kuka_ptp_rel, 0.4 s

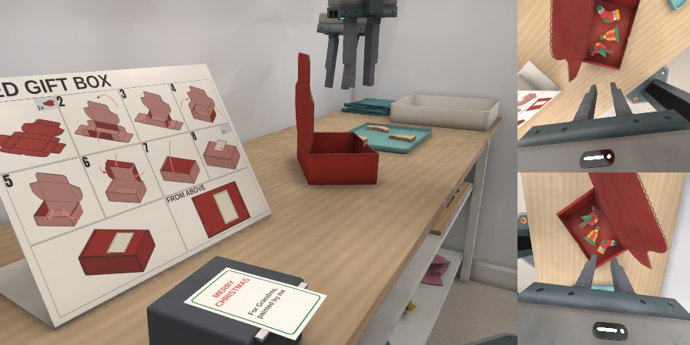R joints 86 28 -108 102 80 -64 1, 589 -84 201, 6 12 -99, 97 -25 3, 34. L joints 77 34 -94 118 76 -85 43, 493 117 230, -2 -1 -100, -68 -74 2, 33. Torso joints 845. Base. Camera 299 1039 315, 39 -87 -29, -91 -41 0

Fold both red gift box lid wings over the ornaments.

R: PTP_REL {A1 2.50, A2 -5.49, A3 1.30, A4 -15.73, A5 8.55, A6 -7.84, A7 -38.05}
L: PTP_REL {A1 2.72, A2 1.07, A3 0.00, A4 -11.21, A5 4.37, A6 1.72, A7 -27.05}
